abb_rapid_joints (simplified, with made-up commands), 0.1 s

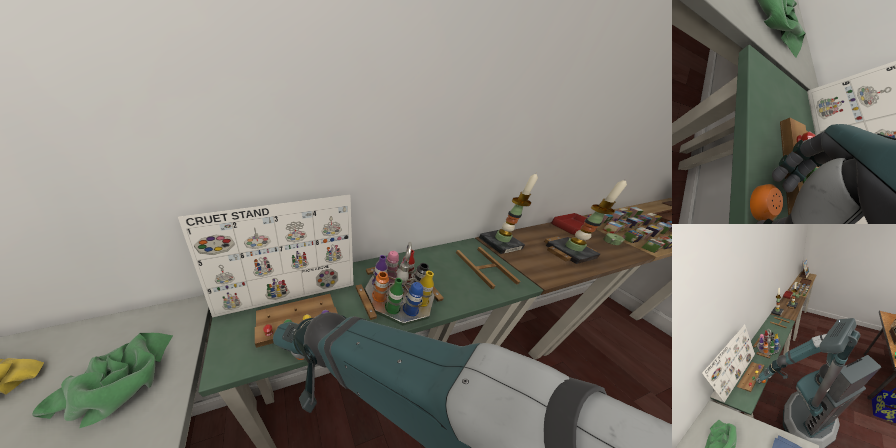R joints -68 -1 129 13 -28, 228 420 26, 29 -3 -96, -1 100 -3, 40, tips 15 19 125, 24 74 125, 6 74 125. Torso joints 399. Base. Camera 19 214 570, 74 38 -55, 46 -89 0
MoveAbsJ [-68.5,-0.7,129.0,13.1,-28.0], v10, fine, tool0;
g_MoveTo 40.3;
Set_thumb [15.0,19.0,124.7];
Set_index [23.9,74.5,125.5];
Set_middle [6.5,74.2,125.5];
Set_torso [399.2];
Set_base [0.0,0.0,0.0];

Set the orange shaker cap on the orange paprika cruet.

MoveAbsJ [-68.5,0.0,129.5,11.8,-27.9], v80, fine, tool0;
Set_thumb [15.1,19.0,124.7];
Set_index [23.4,74.3,124.9];
Set_middle [6.7,74.8,124.9];
Set_base [0.1,0.0,0.0];
